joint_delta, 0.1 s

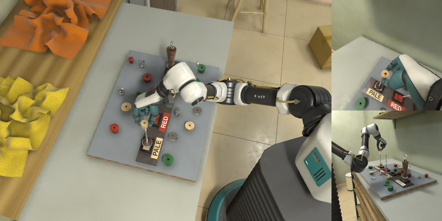R joints 30 43 123 42 -98 55, 508 -339 213, 16 34 -93, 90 -43 0, 8, tips 15 32 124, 16 65 125, 6 44 63, -10 43 56, -22 42 51. Torso joints 317. Base. Camera 588 179 1162, -15 -49 -86, -96 28 0

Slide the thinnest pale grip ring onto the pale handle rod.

R486503502497512502492t501507497i501493498r500500500l500500500 B500500500
